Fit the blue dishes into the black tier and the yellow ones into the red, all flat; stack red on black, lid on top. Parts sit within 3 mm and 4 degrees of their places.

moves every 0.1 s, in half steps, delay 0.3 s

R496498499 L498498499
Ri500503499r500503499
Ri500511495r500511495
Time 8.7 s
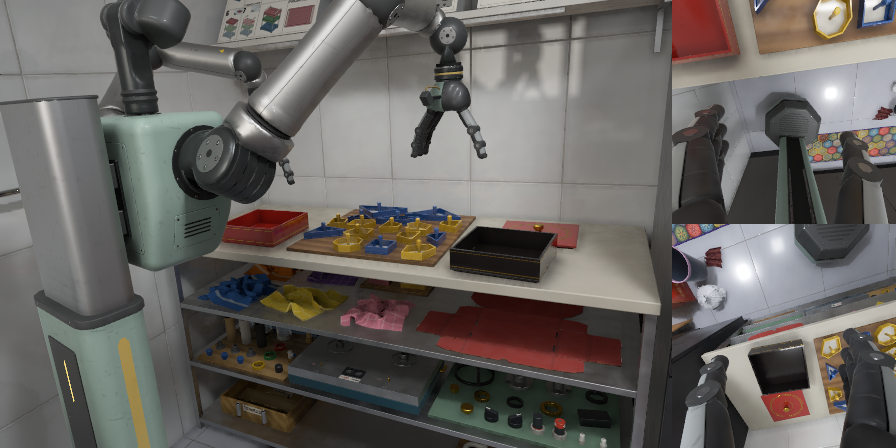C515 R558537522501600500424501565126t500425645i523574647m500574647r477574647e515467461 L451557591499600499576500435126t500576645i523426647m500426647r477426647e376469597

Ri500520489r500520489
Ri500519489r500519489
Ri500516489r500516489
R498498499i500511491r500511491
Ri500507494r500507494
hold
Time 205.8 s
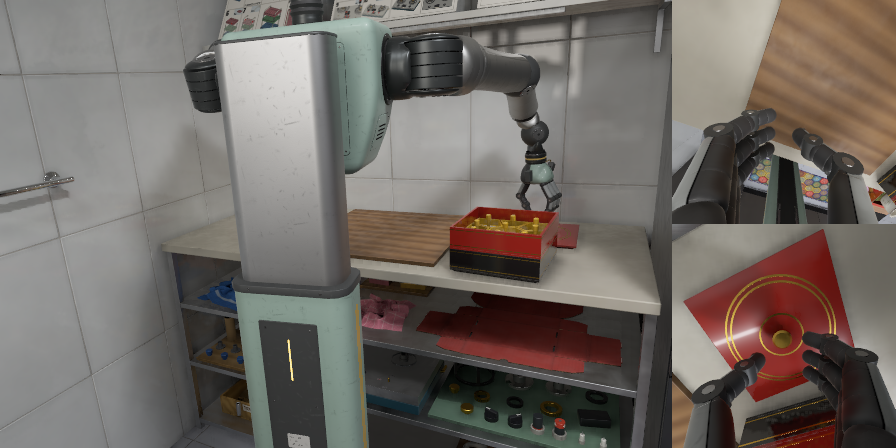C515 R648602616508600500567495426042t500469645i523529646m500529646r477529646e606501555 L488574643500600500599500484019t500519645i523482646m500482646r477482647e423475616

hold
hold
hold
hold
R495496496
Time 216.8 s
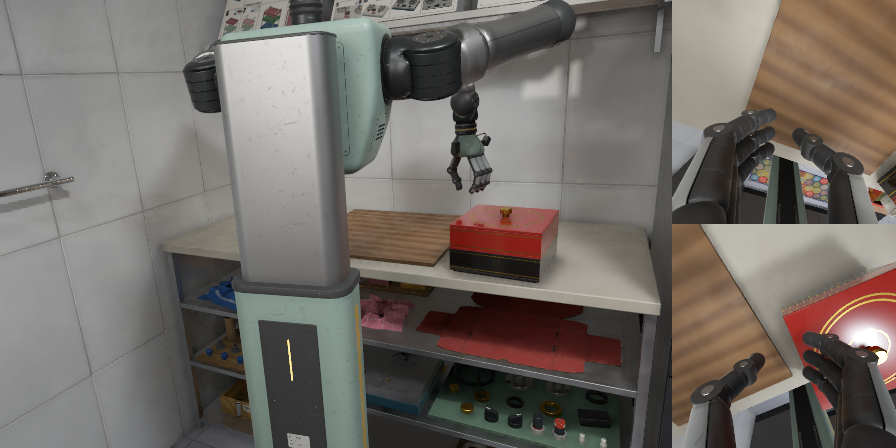C515 R587574603503600499563497422043t500469645i523530646m500530647r477529646e614475542 L488574643500600500599500484019t500519645i523482646m500482646r477482647e423475616

R494498511
hold
hold
hold
hold
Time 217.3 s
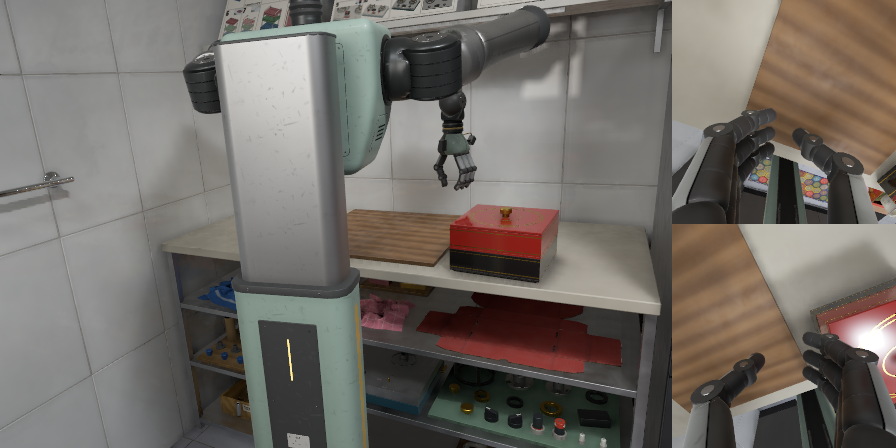C515 R583574612501600500564499423043t500469645i523530646m500530647r477529646e609476549 L488574643500600500599500484019t500519645i523482646m500482646r477482647e423475616

hold
hold
hold
hold
hold
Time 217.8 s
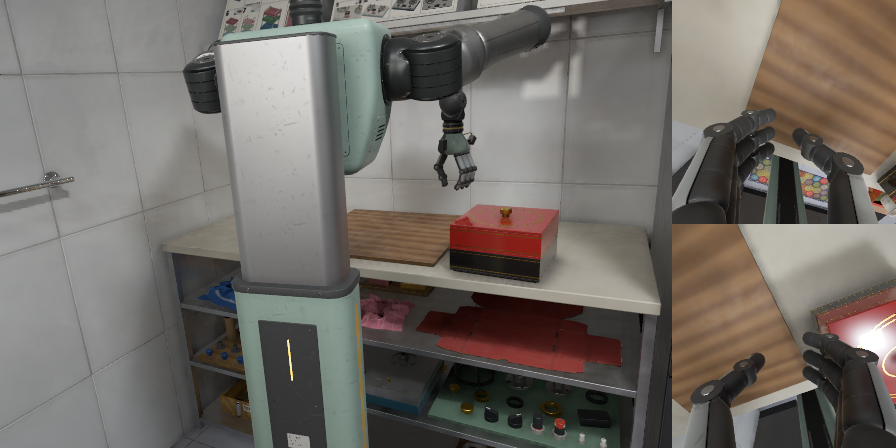C515 R583574612501600500564500423043t500469645i523530646m500530647r477529646e609476549 L488574643500600500599500484019t500519645i523482646m500482646r477482647e423475616

hold
hold
hold
hold
hold
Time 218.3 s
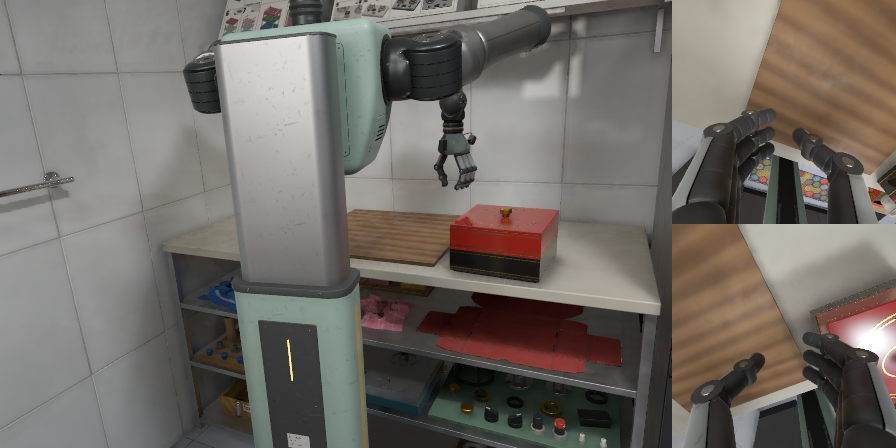C515 R583574612501600500564500423043t500469645i523530646m500530647r477529646e609476549 L488574643500600500599500484019t500519645i523482646m500482646r477482647e423475616

hold
hold
hold
hold
hold
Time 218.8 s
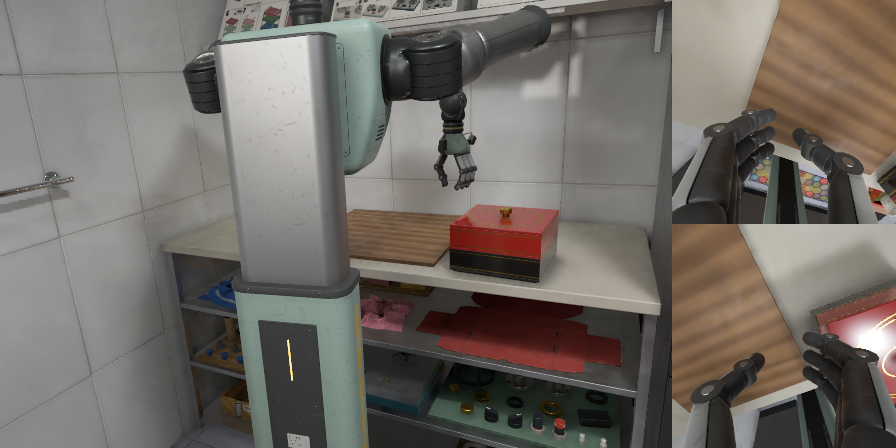C515 R583574612501600500564500423043t500469645i523530646m500530647r477529646e609476549 L488574643500600500599500484019t500519645i523482646m500482646r477482647e423475616

done
